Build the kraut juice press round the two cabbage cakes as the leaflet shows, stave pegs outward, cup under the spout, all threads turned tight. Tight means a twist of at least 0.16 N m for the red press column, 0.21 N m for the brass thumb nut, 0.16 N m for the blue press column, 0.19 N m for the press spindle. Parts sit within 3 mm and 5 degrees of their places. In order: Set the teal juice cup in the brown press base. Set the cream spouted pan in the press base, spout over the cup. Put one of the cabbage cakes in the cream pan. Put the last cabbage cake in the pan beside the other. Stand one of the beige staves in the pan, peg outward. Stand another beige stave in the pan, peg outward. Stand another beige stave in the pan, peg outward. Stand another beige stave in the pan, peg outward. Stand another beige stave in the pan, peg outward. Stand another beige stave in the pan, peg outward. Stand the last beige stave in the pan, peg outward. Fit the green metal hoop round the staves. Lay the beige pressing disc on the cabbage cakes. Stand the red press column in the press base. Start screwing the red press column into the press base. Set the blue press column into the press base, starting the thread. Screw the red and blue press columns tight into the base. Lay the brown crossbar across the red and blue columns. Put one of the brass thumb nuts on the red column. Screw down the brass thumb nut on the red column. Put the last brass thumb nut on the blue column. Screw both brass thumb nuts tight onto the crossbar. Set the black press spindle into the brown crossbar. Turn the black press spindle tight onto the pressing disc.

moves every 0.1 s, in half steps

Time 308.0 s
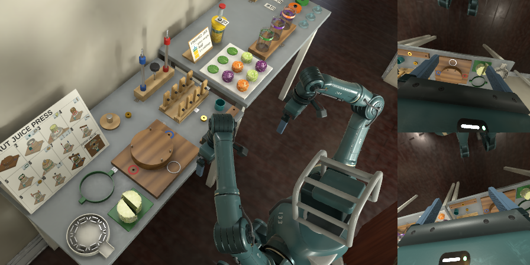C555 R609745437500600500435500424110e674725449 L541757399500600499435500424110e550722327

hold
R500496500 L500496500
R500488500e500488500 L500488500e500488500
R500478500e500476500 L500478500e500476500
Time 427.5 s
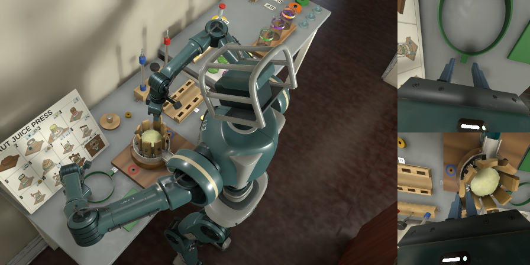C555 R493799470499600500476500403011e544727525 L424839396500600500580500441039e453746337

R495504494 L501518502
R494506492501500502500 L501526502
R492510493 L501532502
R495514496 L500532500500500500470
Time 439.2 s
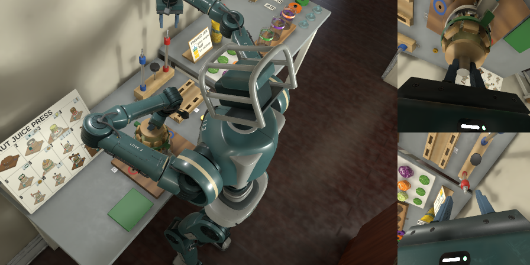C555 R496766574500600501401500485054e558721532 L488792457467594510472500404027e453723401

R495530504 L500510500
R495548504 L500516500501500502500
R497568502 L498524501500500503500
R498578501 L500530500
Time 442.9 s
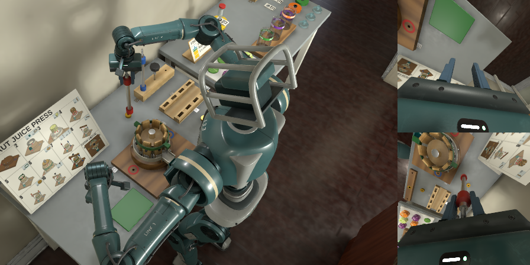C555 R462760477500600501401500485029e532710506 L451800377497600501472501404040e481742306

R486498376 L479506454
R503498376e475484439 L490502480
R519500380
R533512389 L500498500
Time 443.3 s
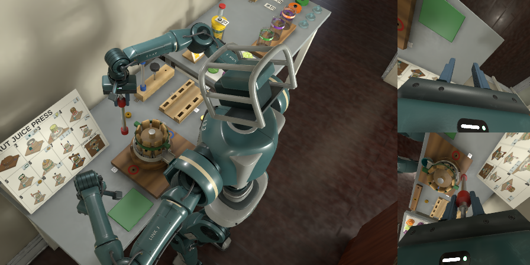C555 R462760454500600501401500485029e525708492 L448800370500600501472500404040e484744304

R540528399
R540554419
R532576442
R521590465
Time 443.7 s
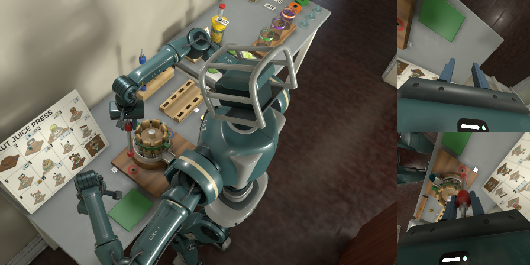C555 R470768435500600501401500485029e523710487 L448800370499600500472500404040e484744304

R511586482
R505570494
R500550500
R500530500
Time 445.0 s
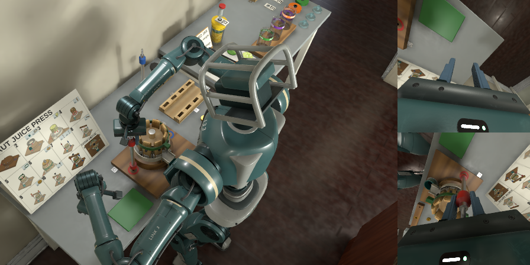C555 R472789432500600500401500485029e520718488 L448800371499600500472500404040e484744304

R498514504
R500518503e499502498
R500522500
R500522497
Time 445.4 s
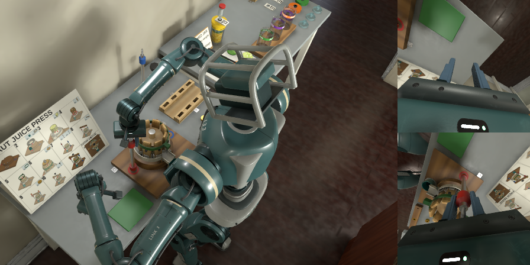C555 R472793432500600500401500485029e519719488 L448800371499600500472500404040e484744304

R502516499
R500508500
R500504500 L500500500
hold
hold
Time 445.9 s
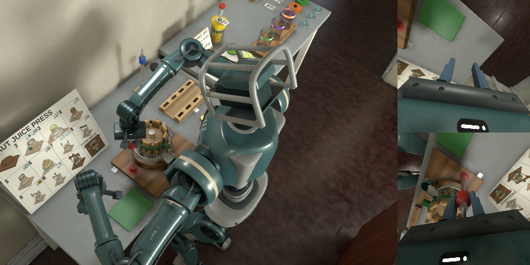C555 R472795432500600500401500485029e519720487 L448800371499600500472500404040e484744304

R502502499500500500517
hold
hold
hold
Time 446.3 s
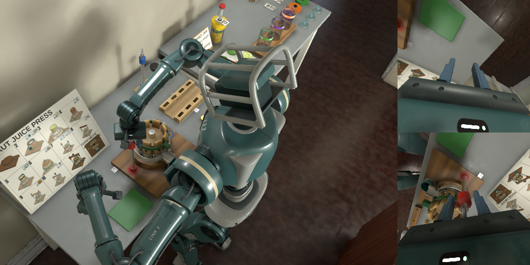C555 R472795432500600500401501485044e519720487 L448800371499600500472500404040e484744304

hold
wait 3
R500492500 L501498504499494498514
R500476500 L503494510499480498500
R500448500 L508484521500458500500
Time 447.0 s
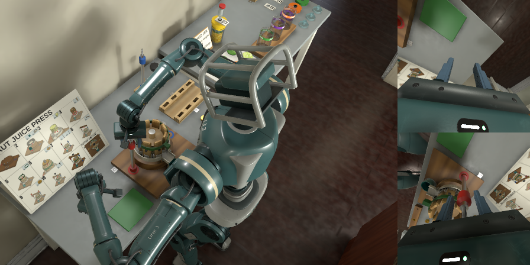C555 R472793432500600500401500485046e519719487 L448800372500600500478500402052e483744305

R500416500 L513476535502432499500
R500402507498500501508 L519470546502414499500
R501404522 L519466550500404500500
R501424549 L521464552500400500500
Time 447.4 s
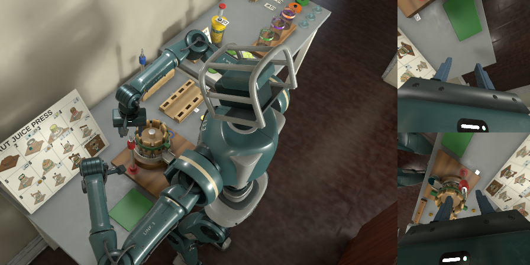C555 R472777433500600500401500485054e523711489 L451795379500600500526500404054e476741309

R500454582 L519464550502400499500
R499478607 L521466552502400499500
R500492619 L519466553502400499500e462472540
R501496623502500499500 L518466551502398499500e462466543
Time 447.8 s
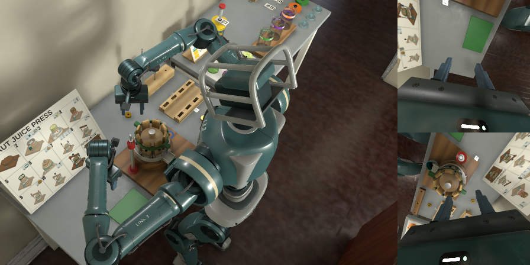C555 R471767454500600500401499485054e530709502 L456786391500600500588500453054e467736317

R501496623 L519464550502398499500
R500496622e541504552 L519466550502400499500
R499496624 L519466550502400499500
R501494623 L519466550502400499500
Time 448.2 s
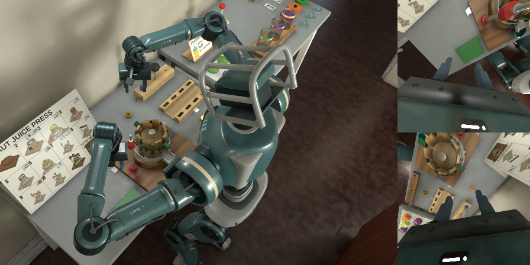C555 R471767481500600500401500485054e539710514 L460779402500600500597500525054e460729327

R500496622 L519464550500400500500e473462555
R500496622 L519466553500400500500e476458555
R501496623 L519468553502400499500e482456553
R501494623 L519474550502400499500e486460552
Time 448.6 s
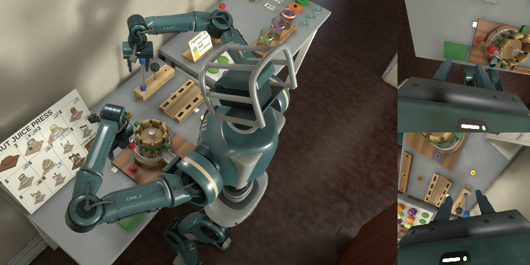C555 R471766507500600500401500485054e545713522 L464772413500600500556500583054e455720338

R501494623 L519482550502398499500e489462553
R499498617 L519490550502400499500e491466556
R500502609 L521496552502400499500e493468555
R501504586500498500500 L519500550502402499500e495470554
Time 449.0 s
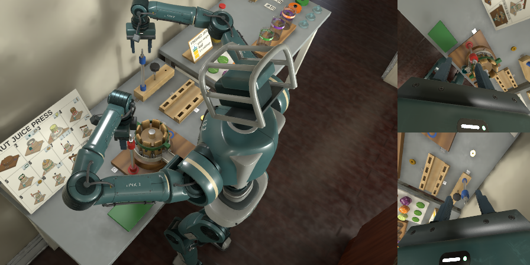C555 R471765532500600500401500485054e546717523 L468769424500600500486500599054e453713350

R500506557 L517504547502406499500e498472551
R498506528 L513506538502424499500e501478542
R500502510502500499500 L509508526502450499500
L505506514500474500500
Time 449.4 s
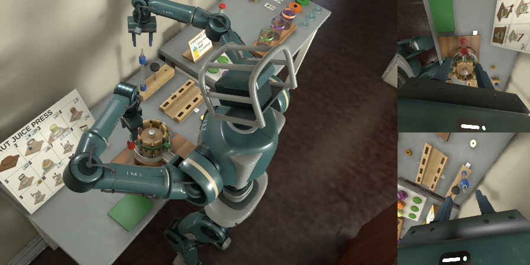C555 R471766540500600500401500484054e544719523 L471770432500600500439500579054e453708359

R499500498 L502504503500490500500
L500500500
hold
hold
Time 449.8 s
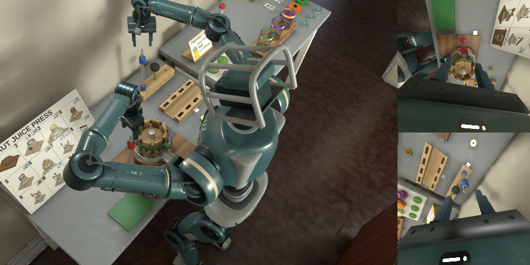C555 R471766540500600500401500484054e544719522 L471770433500600500433500574054e453708360

R499506498 L500504500
R497514500 L500512500
R497532500 L500530500
R497552500 L498548501
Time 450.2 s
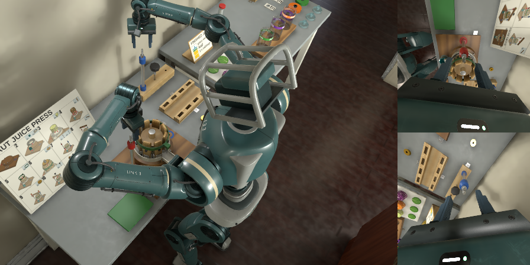C555 R470769540500600500401500484054e544720523 L471773433500600500433500574054e452709360

R498570501 L498568501
R500578503 L500578500
R500576500 L500576500
R500566500500500500465 L500564500500500500465
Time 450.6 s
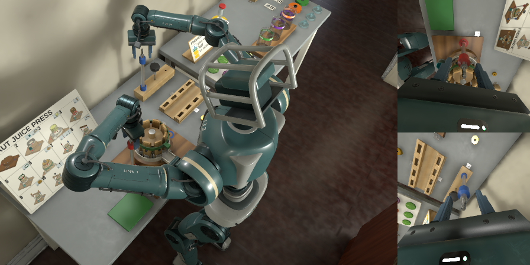C555 R470785540500600500401500484054e544727525 L471789433500600500433500574054e449715363

R500544500 L500544500e494512509
R500524500 L500524500
R500508500 L500510500
R500502500
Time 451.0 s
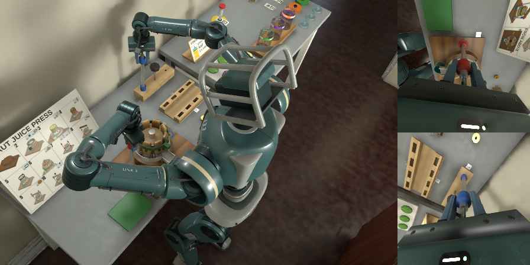C555 R470791540500600500401500484030e544730526 L471795433500600500433500574030e449717364

hold
hold
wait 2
R500490500 L500502500500548500500
R500476500 L500502500500594500500
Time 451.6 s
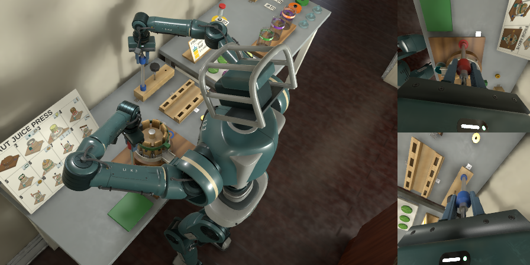C555 R470791540500600500401500484029e544730526 L471795433500600500443500582029e448718364

R500448497 L500502500500616500500e498508501
R506426491500494500500 L500502500500618503500
R518428470500474500500 L500502500500618503500
R531446445500452500500 L500502500500618503500
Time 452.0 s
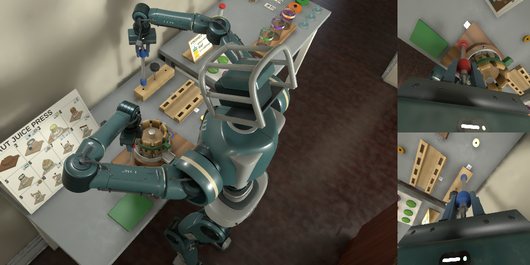C555 R471779538500600500402500481029e547724526 L471795433500600500512500599029e448719364

R549472417500428500500e557470527 L500502500500620503500e499506498
R560494399500410500500e560480528 L500502500498618501500
R568506390499402498500e553490525 L500502500498618501500
R567506389499402498500e541496519 L499502498500620503500
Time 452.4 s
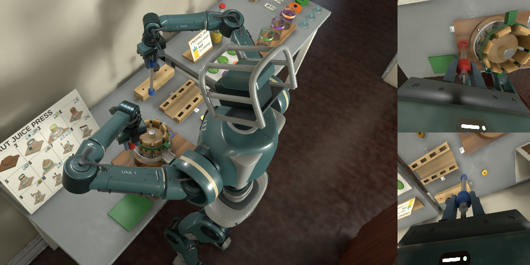C555 R484775517499600501433500426029e559719532 L471795433501600500588500547029e448721364

R566508387499402498500e528498512 L499502498500620503500
R565510386499400498500e518502507 L499502498500618503500
R566508387499400498500e507502502 L499502498500618503500
R564510391499404498500e497502500 L499502498500618503500
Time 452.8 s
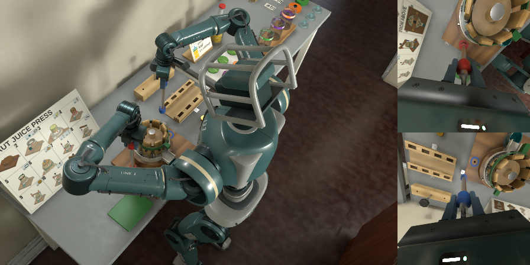C555 R498777494499600501499501400029e563719534 L471795433501600500593499463029e447722363

R553524409499422498500e489506498 L499502498500616503500
R538540433499442498500 L497502500500616503500
R520548463499468498500 L497502500500618503500
R507546485499488498500 L497502500501618504500e500504500
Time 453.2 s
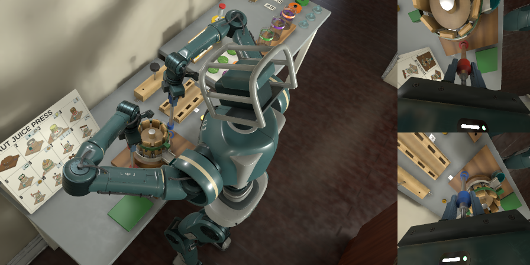C555 R507784479499600500542500409029e560721533 L471795433501600499533499406029e447724363

R500532497 L498502501501618504500
R500518500 L498502501501610502500
R500506500 L497502500501570502500
hold
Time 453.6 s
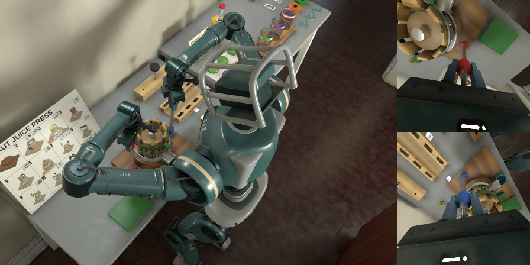C555 R508789479500600500543500410029e559724533 L471795433500600500463500407029e447725363

hold
hold
R497498500 L498502501501548502500e501496502
R496500501 L498502501501594502500
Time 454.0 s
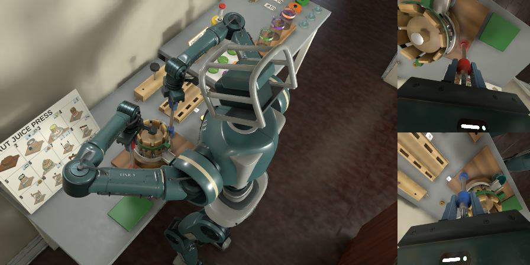C555 R507789479500600500542500409029e559724533 L471795433500600500450500413029e447725363

R493504500 L498502501501614502500
R493508500 L498502501501618502500
R494512499 L498502501501618502500e500504500
R496518501 L498502501501610502511
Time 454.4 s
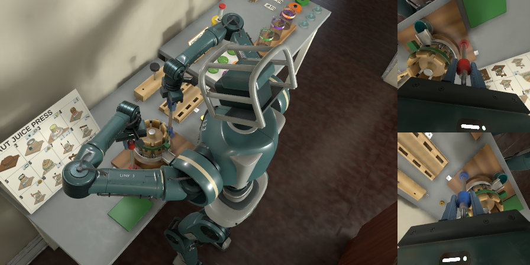C555 R506790479500600500542500409029e558725533 L471795433501600500402501480029e447726363

R498522501 L498502501501568502500
R500522500 L499500498501516502500
R500518500 L500498500501454502500
R500512500 L500500500500416500500e501490502
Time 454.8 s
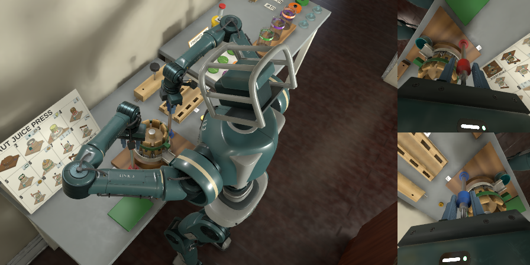C555 R506795479500600500542500409029e558727533 L471795433500600500400500496040e446727363

L500500500500432500500
L500500500500472500500
hold
hold
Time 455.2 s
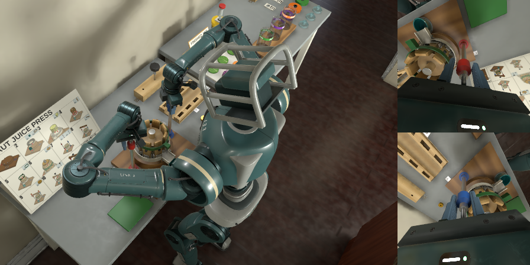C555 R506795479500600500542500409029e558728533 L471795433500600500406500467040e447725363

L498500501502452499500
R500502500501508502500 L498500501502402499500
R498502501501548502500 L500500500502382499500e501494502
R498502501501590502500 L500500500500382500500
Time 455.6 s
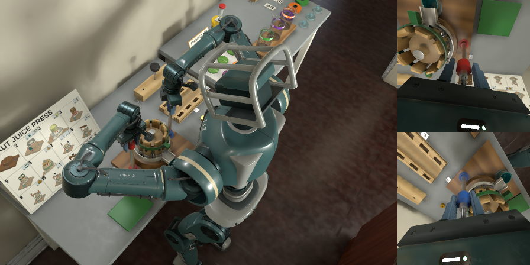C555 R506795479500600500530500405029e557727533 L471795433500600500438500422040e447725363

R498502501501612502500e499490498 L500500500500380500500
R498502501501616502500 L500502500502380499500
R498502501501618502500 L500500500502380499500e502492499
R498502501501618502500 L499500498502380499500
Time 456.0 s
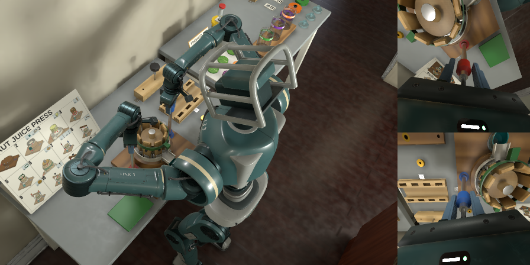C555 R506795479501600500449500414029e557726533 L471795433500600500520500402040e447724363

R498502501502618503500e496488495 L498500501502380499500
R499502498502616503500 L500500500500380497500
R499502498501616502500 L500500500500378497500e502490503
R499502498501618502500 L500500500502378499500
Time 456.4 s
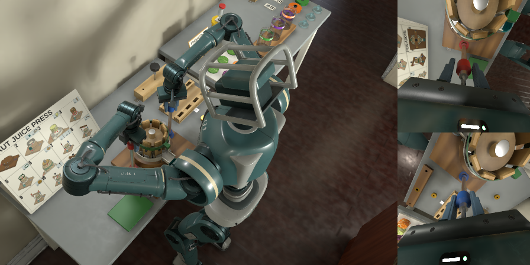C555 R506795479501600500402501482029e557724532 L471795433500600500588500453040e447723364

R499502498501618502500e498488497 L500500500500380500500
R497502500501616502500 L499500498500380500500
R497502500502618503500 L497500500502380499500
R497500500502618503500e499488496 L499500498502380499500e502492499
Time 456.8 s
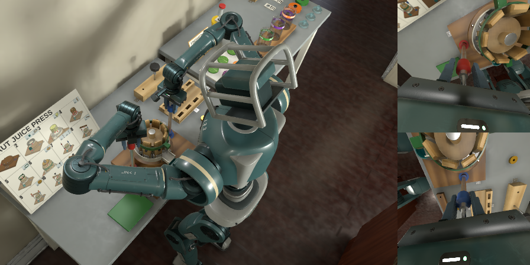C555 R506795479501600500422501562029e557723532 L471795433500600500592500538040e447722364

R497500500502618503500 L500500500502380499500
R497500500502616503500 L500500500500380500500
R496500498502618503500e498486494 L500502500499380498500e501490504
R496500498502618503500 L498500501502380499500
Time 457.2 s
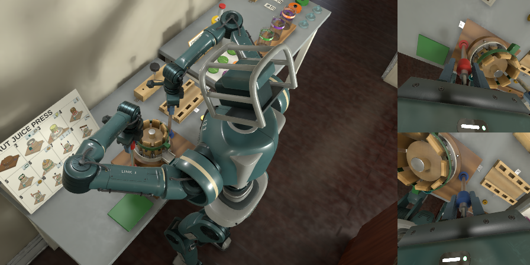C555 R507795479501600499485501599029e557721532 L471795433500600500540500592040e448720364

R496500498502618503500e497480492 L500500500502378499500
R497500500502616503500 L500500500502380499500
R497500500501616502500 L500500500499380498500e501490502
R497500500501618502500 L500500500499388498479
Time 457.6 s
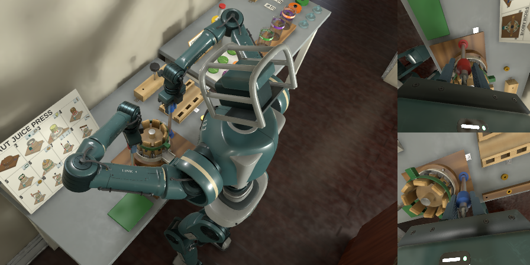C555 R506795479501600499573500569029e557718531 L471795433500600500445500584040e448718364

R497500500501618502500 L500500500500430500500
R497500500501616502500e496482491 L500500500500482500500
R497500500501618502500 L499500498500546500500
R497500500501610502511 L499502498500594500500e499504498
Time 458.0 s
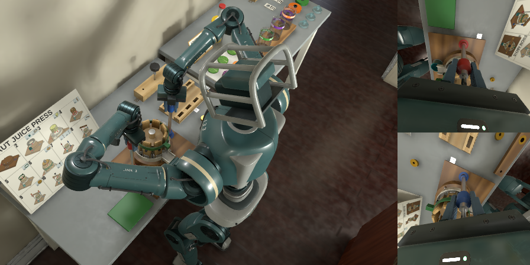C555 R506795479500600499599499490029e557715529 L471795433500600500432500573029e448718364

R497500500501568502500 L500502500500616500500
R497500500501516502500 L500502500501620502500
R500500500502454499500 L499502498500622503500
R501500502502406499500 L497502500500622503500e499504498
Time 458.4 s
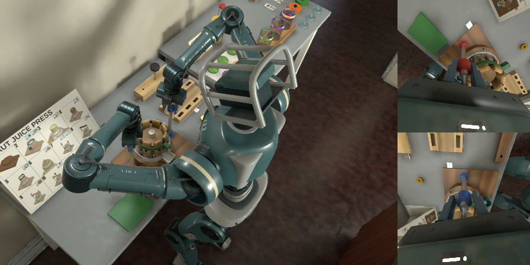C555 R506795479500600500597500474040e556714529 L472795433501600500511500599029e448720364

R501500502500384500500 L497502500500620503500
R503502500500380500500 L498502501500620503500
R500502500502380499500e500510503 L498502501500620503500
R500500500502380499500 L498502501500620503500
